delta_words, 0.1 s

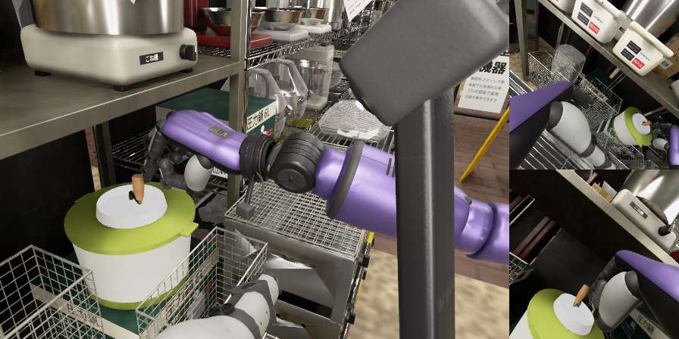R -208 367 691, -65 69 30, -63 -72 30, 0, tips 37 77 141, 30 84 218, 11 76 130, -18 70 116, -39 68 105. L -71 263 205, -4 48 88, 91 -35 23, 168, tips 26 18 216, 37 -182 218, 7 -183 219, -22 -184 213, -49 -181 180. Camera 964, 2 44 90, 100 -5 0

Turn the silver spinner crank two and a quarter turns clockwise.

R left 22 near 21 tipaway 0t501500500i500499500m500500500r500500500l500500501 L right 0 tipaway 0
